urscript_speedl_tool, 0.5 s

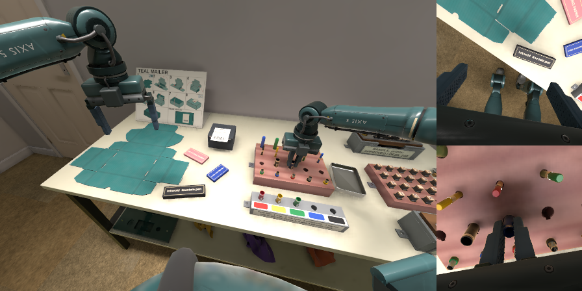R 281 441 429, 0 100 0, 98 0 -21, 14. L -226 232 357, 0 100 0, 98 0 19, 110. Base. Camera 513, 0 64 77, 100 0 0

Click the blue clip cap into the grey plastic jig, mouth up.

speedl(in_tool([-0.007, 0.003, -0.076, 0.00, 0.00, 0.00]), a=5) # right
rq_move(255) # right
speedl(in_tool([0.000, 0.000, 0.000, 0.00, 0.00, 0.00]), a=5) # left
rq_move(0) # left
set_base([0.000, 0.000, 0.000])
